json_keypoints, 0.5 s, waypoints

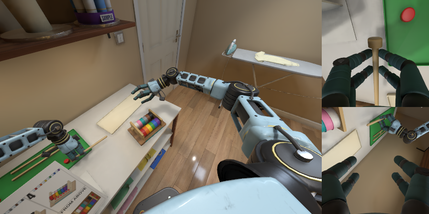R 582 -105 1048, 12 88 -45, -34 46 82, 67, tips 18 -42 131, 19 42 132, -19 41 131, -19 -41 131. L 494 279 852, -17 -4 -99, 93 34 -17, 7, tips 19 11 130, 19 -12 130, -19 -10 130, -19 13 130. Base. Camera 127 -33 1453, 61 -28 -74, -41 -91 0
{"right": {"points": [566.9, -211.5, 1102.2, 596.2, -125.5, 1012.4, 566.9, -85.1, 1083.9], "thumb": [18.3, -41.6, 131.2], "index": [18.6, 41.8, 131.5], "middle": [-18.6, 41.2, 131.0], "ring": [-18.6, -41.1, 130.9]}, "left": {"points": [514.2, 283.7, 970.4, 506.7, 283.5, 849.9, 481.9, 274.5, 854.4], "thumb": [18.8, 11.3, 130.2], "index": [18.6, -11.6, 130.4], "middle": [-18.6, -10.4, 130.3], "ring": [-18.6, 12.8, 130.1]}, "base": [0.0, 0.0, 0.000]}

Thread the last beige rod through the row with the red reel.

{"right": {"points": [566.7, -212.1, 1101.9, 595.9, -125.9, 1012.5, 566.7, -85.8, 1083.6], "thumb": [18.3, -41.4, 131.2], "index": [18.6, 42.2, 131.5], "middle": [-18.6, 41.6, 131.0], "ring": [-18.6, -41.5, 130.9]}, "left": {"points": [450.2, 148.8, 979.0, 453.4, 149.6, 858.7, 434.6, 142.9, 859.8], "thumb": [18.7, 3.8, 127.0], "index": [18.6, 0.9, 125.1], "middle": [-18.6, 1.5, 125.1], "ring": [-18.6, 1.9, 125.9]}, "base": [0.1, -0.2, 0.000]}
